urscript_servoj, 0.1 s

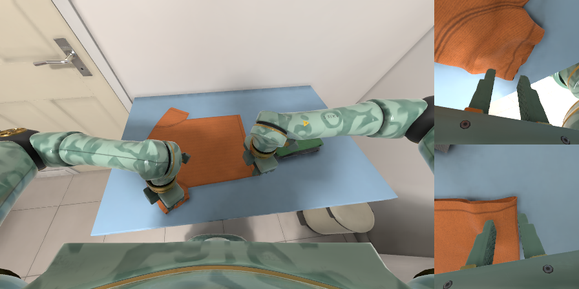R joints 90 36 -102 124 -136 96 -48, 373 -123 46, 1 -1 -100, -95 -32 -1, 30. L joints 74 37 -92 137 119 -126 100, 261 154 44, -18 17 -97, -70 -71 1, 30. Torso joints 284. Base. Head 0 56. Camera 159 0 507, 56 0 -83, 0 -100 0
servoj([1.5737, 0.6354, -1.7817, 2.1679, -2.3762, 1.6811, -0.8339]) # right
rq_move(186) # right
servoj([1.2872, 0.6476, -1.6106, 2.3833, 2.0813, -2.1906, 1.7489]) # left
rq_move(185) # left
set_torso([0.284])
set_base([0.000, 0.000, 0.0000])
set_head([-0.0004, 0.9773])

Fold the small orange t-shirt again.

servoj([1.5526, 0.6339, -1.7592, 2.1625, -2.3912, 1.7042, -0.7241]) # right
servoj([1.2811, 0.6246, -1.6122, 2.3797, 2.1015, -2.2376, 1.7176]) # left
set_base([0.000, 0.000, -0.0001])
set_head([0.0022, 0.9776])
